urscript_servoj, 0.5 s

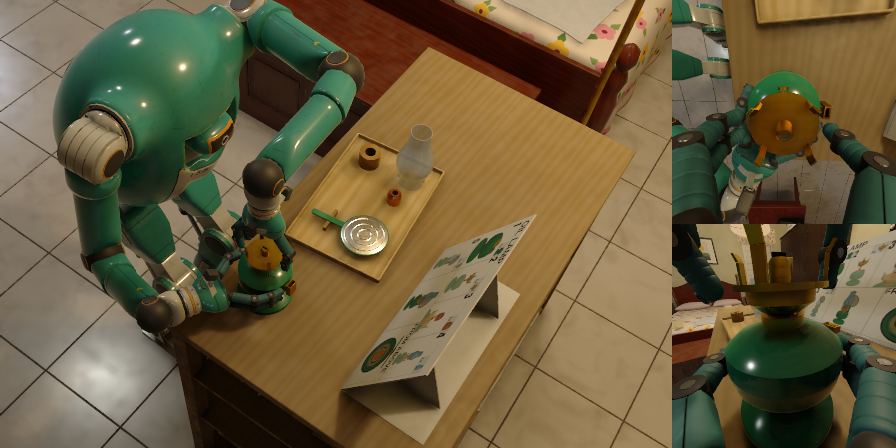R joints 19 6 29 125 -89 86 -148, 413 -166 877, 44 89 -6, 90 -44 0, 108, tips 0 -63 146, 12 62 147, -12 61 147. L joints 132 16 -79 77 -74 89 87, 416 -160 953, 0 1 -100, 100 -3 0, 87, tips 0 52 145, 12 -52 147, -12 -51 147. Torso joints 397. Base. Camera 951 -858 2282, -28 51 -81, 82 56 7
servoj([0.3394, 0.1051, 0.5145, 2.1828, -1.5502, 1.4949, -2.5860]) # right
rq_move(37) # right
set_thumb([0.000, -0.063, 0.146]) # right
set_index([0.012, 0.062, 0.147]) # right
set_middle([-0.012, 0.061, 0.147]) # right
servoj([2.2990, 0.2798, -1.3763, 1.3375, -1.2990, 1.5546, 1.5211]) # left
rq_move(80) # left
set_thumb([0.000, 0.052, 0.145]) # left
set_index([0.012, -0.052, 0.147]) # left
set_middle([-0.012, -0.051, 0.147]) # left
set_torso([0.397])
set_base([0.000, 0.000, 0.0000])

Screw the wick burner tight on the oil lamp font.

servoj([0.3404, 0.1059, 0.5134, 2.1827, -1.5509, 1.4952, -2.5810]) # right
rq_move(67) # right
set_thumb([0.000, -0.042, 0.148]) # right
set_index([0.012, 0.042, 0.150]) # right
set_middle([-0.012, 0.043, 0.149]) # right
servoj([2.2946, 0.2790, -1.3795, 1.3402, -1.3028, 1.5496, 1.5228]) # left
rq_move(140) # left
set_thumb([0.000, 0.032, 0.145]) # left
set_index([0.012, -0.035, 0.147]) # left
set_middle([-0.012, -0.035, 0.146]) # left
